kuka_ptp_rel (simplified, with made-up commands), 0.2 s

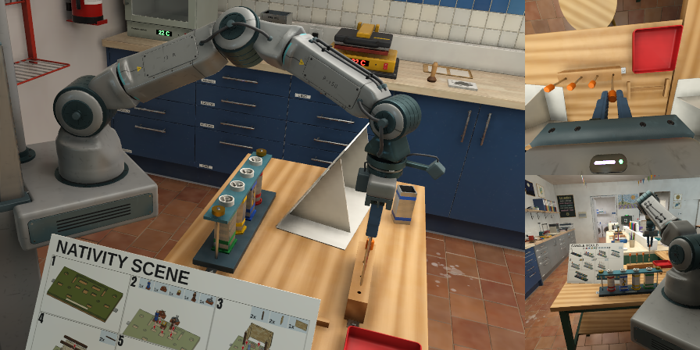R joints 37 57 -43 62 37 73 -25, 421 -549 213, 1 0 -100, -77 -64 0, 14. Torso joints 576. Base. Camera -248 -1070 714, 54 71 -45, 82 -57 8

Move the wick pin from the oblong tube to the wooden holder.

PTP_REL {A1 0.09, A2 0.66, A3 0.48, A4 0.83, A5 0.27, A6 -1.43, A7 -0.40}
GRIP(4.7)
